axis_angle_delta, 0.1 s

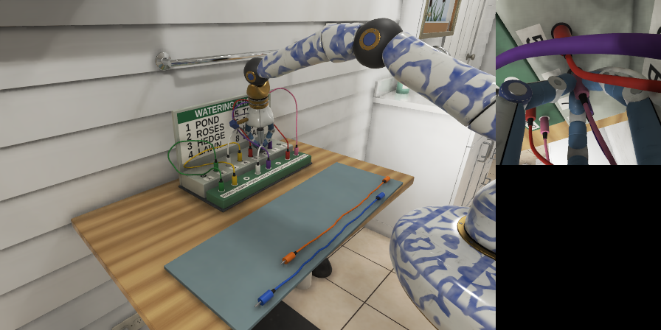R 717 67 81, 20 -20 -96, 82 -50 27, 8, tips 0 -11 145, 12 6 146, -10 5 145. Base. Camera -53 631 446, 76 -50 -42, -56 -83 -1

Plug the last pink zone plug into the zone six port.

position: 0.0 -0.1 -1.3; rotation: -0.04 1.00 0.01 0.2; gripper: 1.6; thumb: 0.0 2.0 -1.2; index: -2.9 -1.6 -2.2; middle: 2.7 -1.5 -2.1
